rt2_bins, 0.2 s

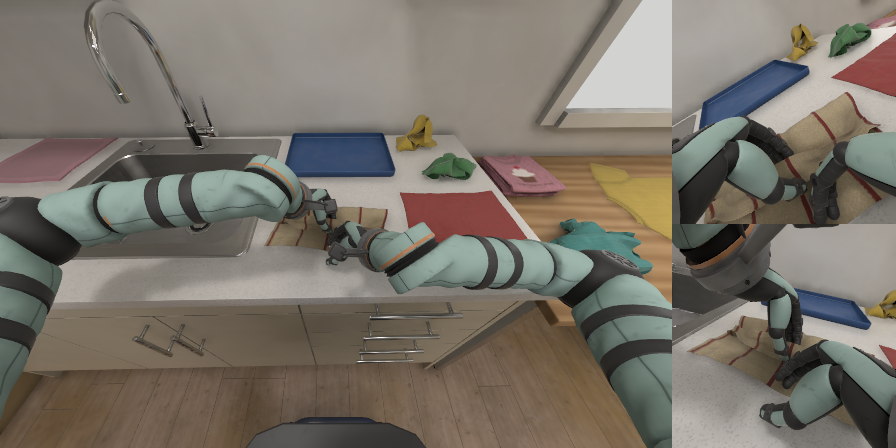R 455 9 927, 6 57 -82, 99 -10 0, 30, tips 13 18 105, 18 61 106, 4 60 105. L 523 13 939, -4 -34 -94, -99 11 0, 26, tips 12 -20 105, 18 -58 105, 3 -59 105. Base. Head 0 35. Camera 190 0 1294, 68 0 -73, 0 -100 0

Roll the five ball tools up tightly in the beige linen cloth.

0 128 128 128 128 128 128 158 128 128 128 128 128 128 128 128 128 128 128 128 128 128 128 173 128 128 128 128 128 128 128 128 128 128 128 128 128 128
